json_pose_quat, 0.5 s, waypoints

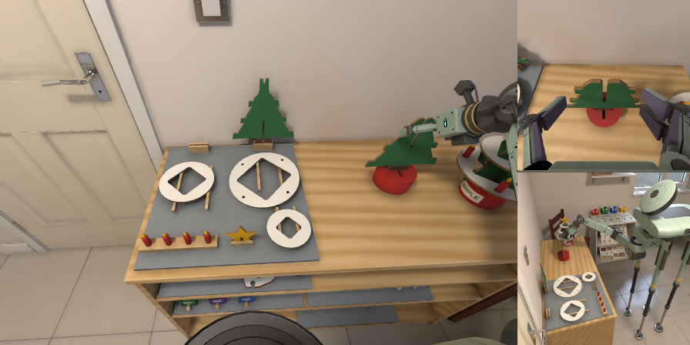R 732 -456 212, 68 1 -73, 1 -100 0, 112. Base. Head -3 46. Camera 237 -4 597, 70 -3 -72, -5 -100 0
{"arm": {"position": [0.732, -0.456, 0.212], "rotation": [0.001, -0.931, -0.007, -0.365], "gripper": 0.112}, "base": [0.000, 0.000, 0.000], "head": [-0.050, 0.799]}

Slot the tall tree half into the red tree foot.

{"arm": {"position": [0.707, -0.387, 0.232], "rotation": [0.001, -0.928, -0.005, -0.374], "gripper": 0.116}}
